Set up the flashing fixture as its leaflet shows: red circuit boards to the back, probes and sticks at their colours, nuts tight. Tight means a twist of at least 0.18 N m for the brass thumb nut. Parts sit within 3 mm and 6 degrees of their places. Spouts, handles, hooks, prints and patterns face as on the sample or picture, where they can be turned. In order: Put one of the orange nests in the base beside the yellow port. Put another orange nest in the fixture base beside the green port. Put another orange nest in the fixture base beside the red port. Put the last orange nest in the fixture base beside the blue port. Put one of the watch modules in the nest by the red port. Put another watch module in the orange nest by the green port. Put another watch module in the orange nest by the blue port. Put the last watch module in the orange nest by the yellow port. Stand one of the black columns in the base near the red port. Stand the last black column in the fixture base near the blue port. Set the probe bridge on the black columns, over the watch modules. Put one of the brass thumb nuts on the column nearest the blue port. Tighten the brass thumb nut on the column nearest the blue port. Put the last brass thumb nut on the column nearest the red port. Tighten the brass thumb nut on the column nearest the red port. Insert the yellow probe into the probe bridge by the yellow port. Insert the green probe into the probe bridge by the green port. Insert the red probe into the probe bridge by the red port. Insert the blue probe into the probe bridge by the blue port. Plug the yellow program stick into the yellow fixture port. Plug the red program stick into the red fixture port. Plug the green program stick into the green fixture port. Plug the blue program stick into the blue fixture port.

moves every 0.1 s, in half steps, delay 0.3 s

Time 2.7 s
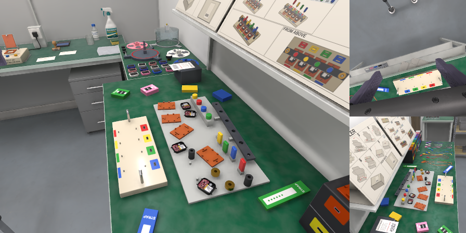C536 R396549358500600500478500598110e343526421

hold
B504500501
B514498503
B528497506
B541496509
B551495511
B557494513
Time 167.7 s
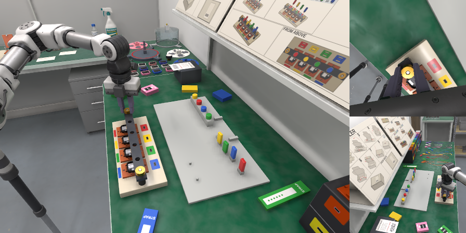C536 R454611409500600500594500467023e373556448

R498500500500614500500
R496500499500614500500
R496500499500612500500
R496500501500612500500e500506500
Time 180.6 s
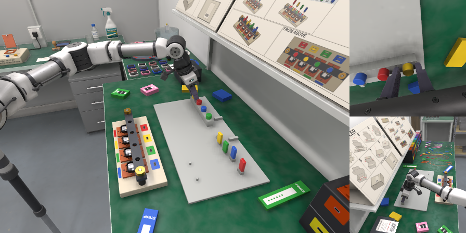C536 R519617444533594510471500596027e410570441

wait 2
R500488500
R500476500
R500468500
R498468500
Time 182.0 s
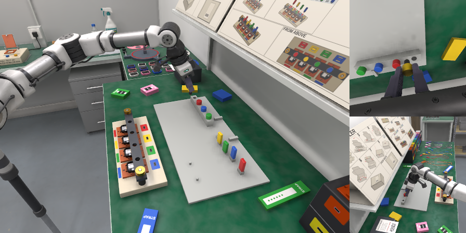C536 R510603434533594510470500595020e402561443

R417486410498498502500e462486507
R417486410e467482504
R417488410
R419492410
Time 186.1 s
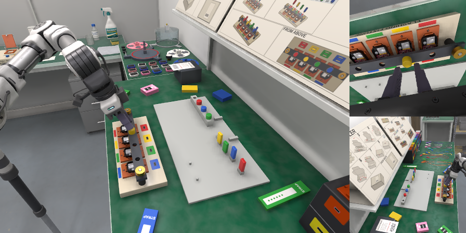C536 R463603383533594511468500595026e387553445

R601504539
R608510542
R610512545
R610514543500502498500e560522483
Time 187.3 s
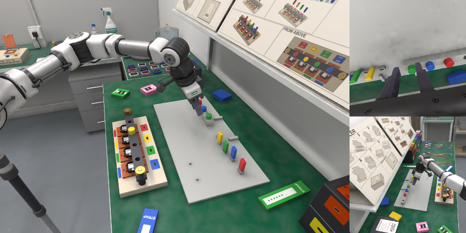C536 R520608405533594509471501596031e419561435

R500500498
hold
R508502501
R519506508502500500500
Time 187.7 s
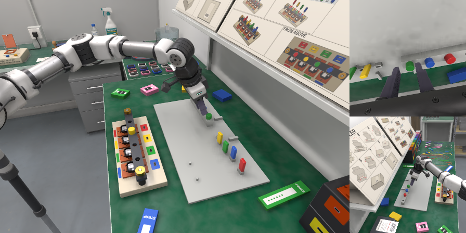C536 R522608406533594509471501596031e420561434

R524516511
R524528511
R519534508
R513532504
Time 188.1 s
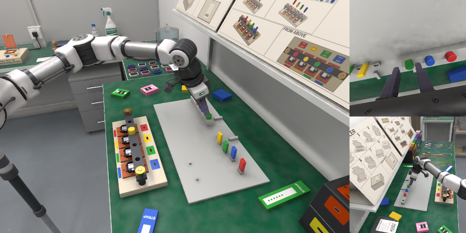C536 R525610407533594510471500596031e422562433

R510522502500500500500
R504510501
hold
R500500500500500500485
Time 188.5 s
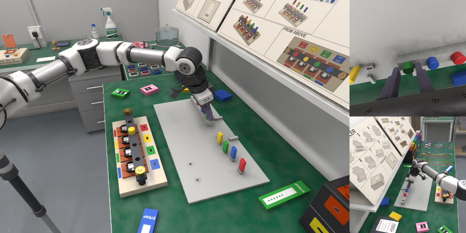C536 R529616408533594510471500596031e425565431

hold
R500500500
hold
hold
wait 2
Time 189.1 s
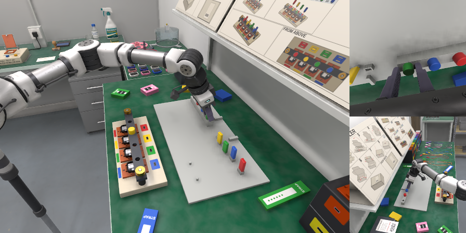C536 R529617408533594510471500596031e425566431

hold
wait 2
R500488500
R500476500
R500468500
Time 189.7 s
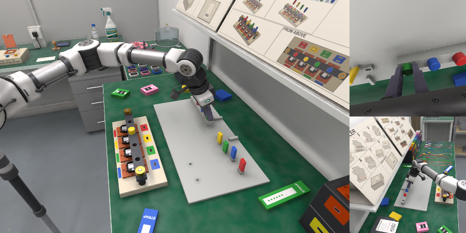C536 R529617408533594510471500596020e425566431

R498466498
R489464492
R476462485
R452464471
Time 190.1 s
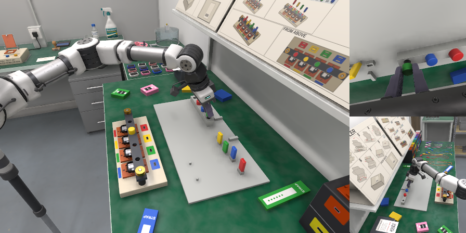C536 R529611408533594510471500596020e425563431

R431468455
R413474443500498502500
R400478437e453480522
R395482432e453486522
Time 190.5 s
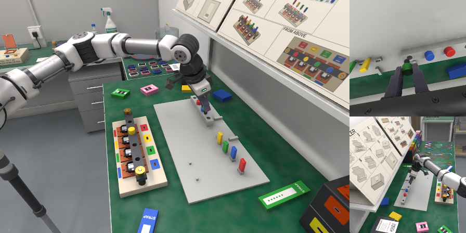C536 R521603403533594510471500596020e419557434

R395484432
R395486432498498502500
R395488432
R396494434
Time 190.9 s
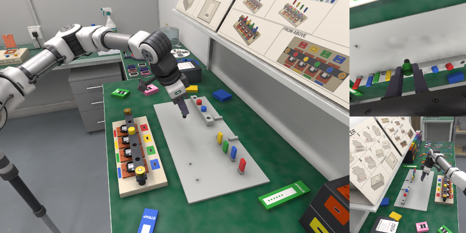C536 R500599389533594511470499595020e409553438

R404500438
R424510449500498502500
R444522461
R466530475
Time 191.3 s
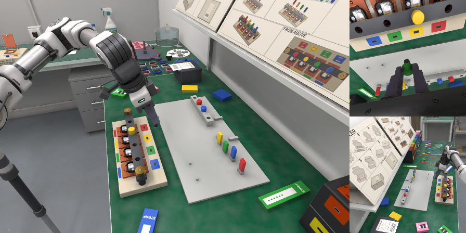C536 R477597375533594511469500595020e403548439

R484532489
R494520497
hold
hold
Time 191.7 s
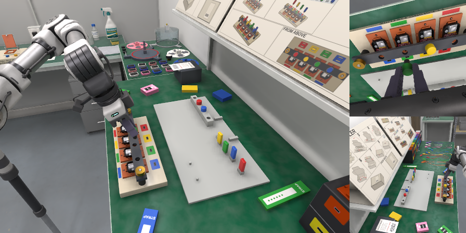C536 R467602368532594511468499595020e403548439

R500508500
R502514500500500498500
R502514500
R500510500
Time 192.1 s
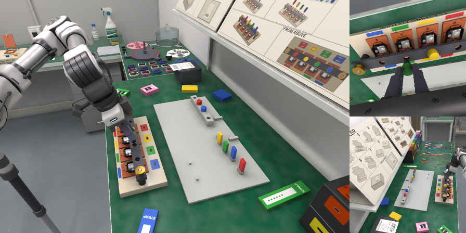C536 R466603368532594511468499595020e403549439

R500512500
R500516500
R500518500
R498518500
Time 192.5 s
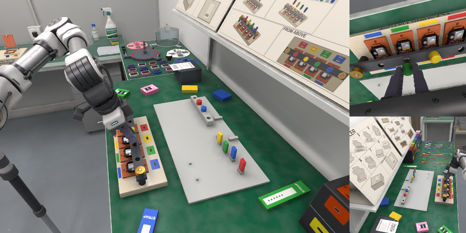C536 R467606368533594511468500595020e404550440

R500514500
R500508500
R500504500
hold
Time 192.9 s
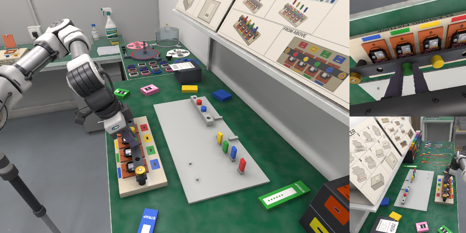C536 R466610368533594511468500595020e404551440

hold
R500502500500500500510
R500502500500500500506
hold
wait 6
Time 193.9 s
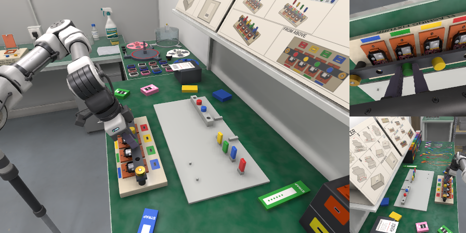C536 R467611368533594511468500595020e404551440

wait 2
R500498500
R498492500
R494480499
R492472499
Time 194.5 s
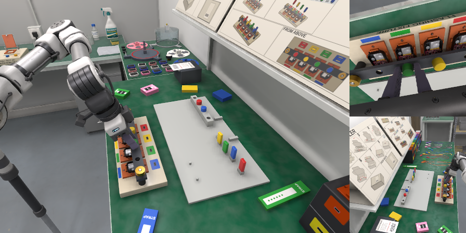C536 R467611368533594511468500595026e404552440

R494468501
R502470511
R515474527
R532482547500502500505
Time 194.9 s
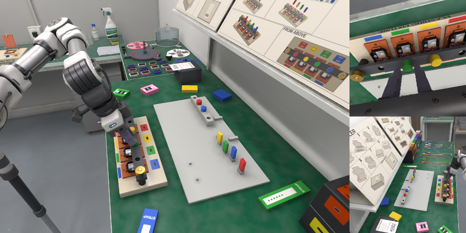C536 R465605368533594511468500595026e403549440

R549490564
R565498577
R576504587500500500500
R579508592
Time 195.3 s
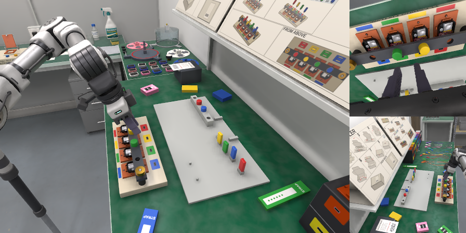C536 R472601377533594511469500595026e398551442

R578510594e507530505
R581512592500502500500
R581514592
R581514592
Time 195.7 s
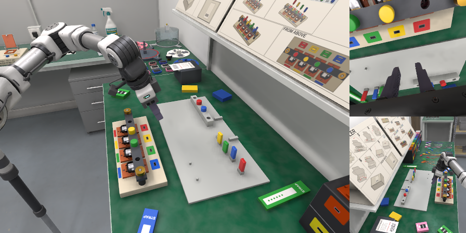C536 R488602396532594510469500595031e398556444

R581514590
R576516583
R568518573502502498500
R554518559
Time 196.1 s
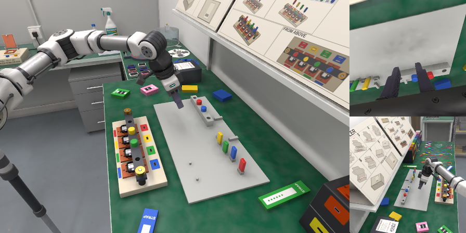C536 R506605417532594509470501596031e404561442

R541518540
R526514523
hold
hold
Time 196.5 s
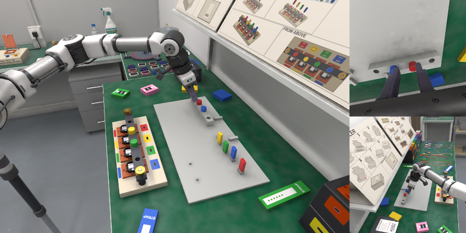C536 R517609430533594509471500596031e411564440

hold
hold
R504498503
R507500505
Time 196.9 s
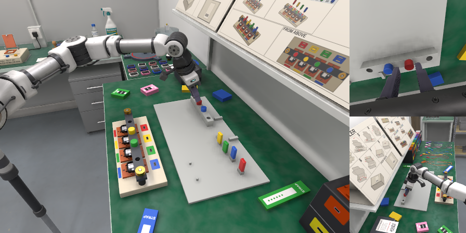C536 R519610431533594510471500596031e412565439

R511514504
R512528502
R511530504
R509524504
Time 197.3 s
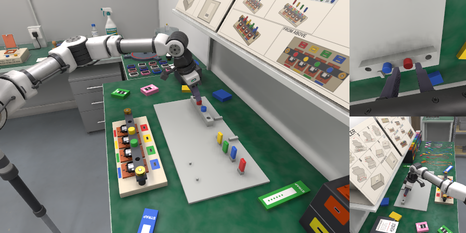C536 R520611432533594510471500596031e413565439

R506514501
R502506500
hold
R498500500500500500485
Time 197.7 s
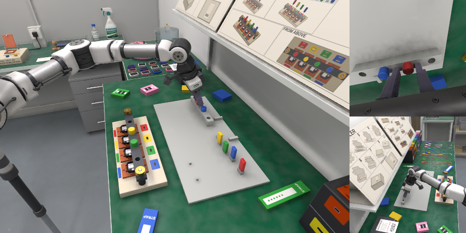C536 R522616432533594510471500596031e414568438

hold
hold
hold
hold
hold
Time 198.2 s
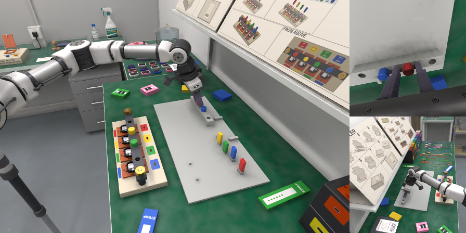C536 R522617432533594510471500596031e414568439

hold
hold
R500488500
R500476500
R500468500
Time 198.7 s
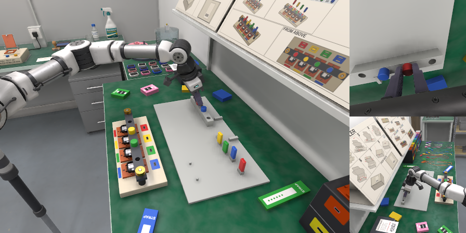C536 R522617432533594510471500596020e414568439

R498466500
R489462494
R476462487
R452466475500498500500
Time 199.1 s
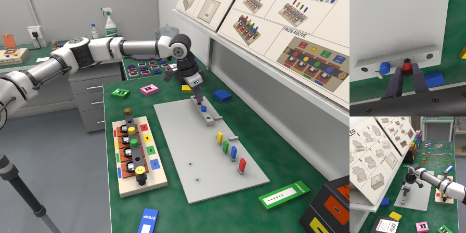C536 R522610432533594510471500596020e414565438

R428468460e447488523
R409472451e432488526
R396478444
R391482439
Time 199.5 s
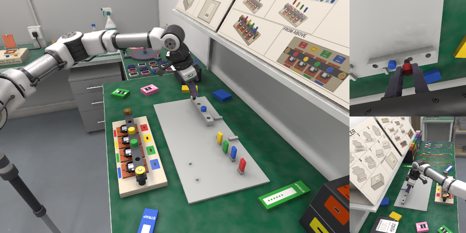C536 R512603427533594510470500596020e406561441

R391484439498498502500
R391488439
R391490439
R393494442
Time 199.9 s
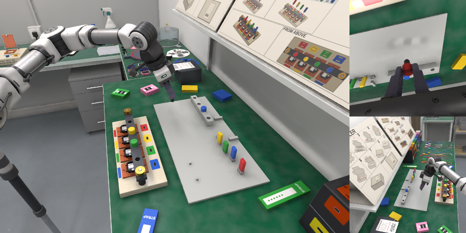C536 R489598414533594511470500595020e390557446

R400500445
R421510455
R443520467
R465530479498498502500
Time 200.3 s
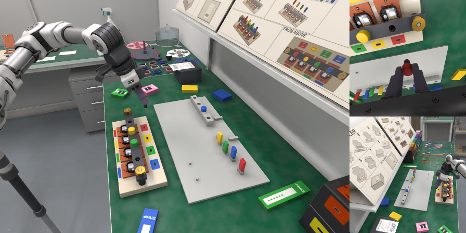C536 R466597402533594511469500595020e375554447

R483532491
R494520497
hold
hold
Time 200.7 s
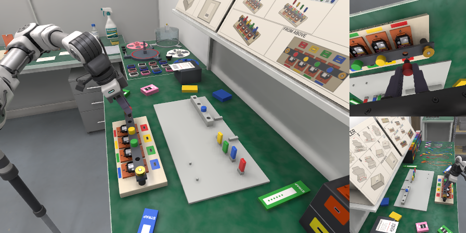C536 R458602397532594511468500595020e370556448

R500508498502502500500
R500516498
R500514498
R500510500
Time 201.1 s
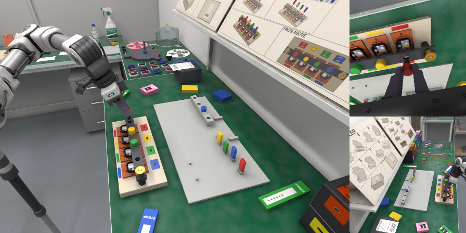C536 R458604396532594511469500595020e371557448

R500512500
R500516500
R500518500
R500518500
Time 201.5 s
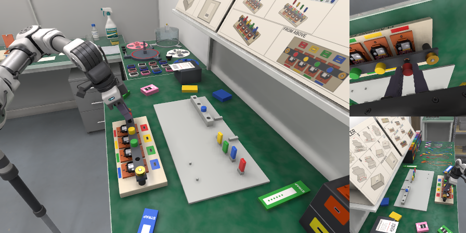C536 R458607396532594511469499595020e371558448

R500514500
R500508500
R500504500
hold
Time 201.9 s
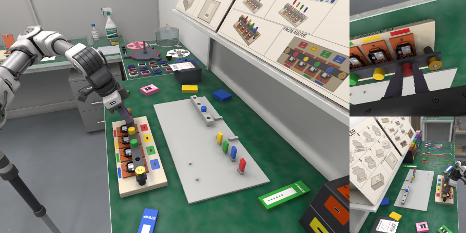C536 R458610396532594511469500595020e371559448

hold
R500502500500500500510
R500502500500500500506
hold
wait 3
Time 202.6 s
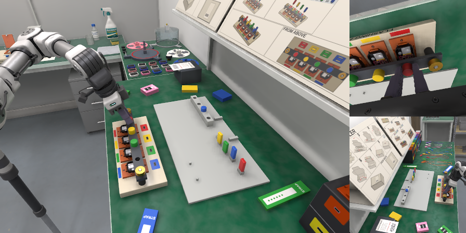C536 R458611396533594511469500595023e371560448

R496494499
R492482499
R492472499
R494468499
R506470501
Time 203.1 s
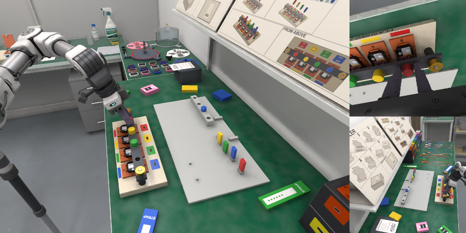C536 R457610396533594511469500595026e370559448

R521474506
R544480514500500500505
R567490524
R586500530e562506497
